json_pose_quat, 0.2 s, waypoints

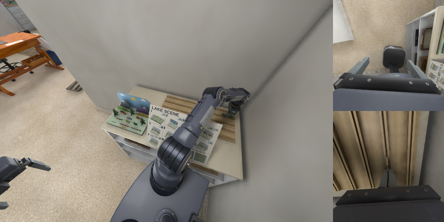R -124 -784 860, 0 0 -100, 21 -98 0, 2. L 420 149 1153, 0 0 -100, 0 -100 0, 110. Base. Head -58 52. Camera 11 -66 1588, 33 -52 -79, -85 -53 0
{"right": {"position": [-0.124, -0.784, 0.860], "rotation": [0.001, 0.994, 0.105, -0.001], "gripper": 0.002}, "left": {"position": [0.420, 0.149, 1.153], "rotation": [0.001, -1.000, 0.000, 0.001], "gripper": 0.110}, "base": [0.000, 0.000, 0.000], "head": [-1.010, 0.901]}

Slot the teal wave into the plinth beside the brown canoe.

{"right": {"position": [-0.107, -0.773, 0.900], "rotation": [0.001, 0.994, 0.106, 0.000], "gripper": 0.000}, "left": {"position": [0.420, 0.150, 1.153]}, "base": [0.000, 0.000, 0.001], "head": [-1.005, 0.901]}
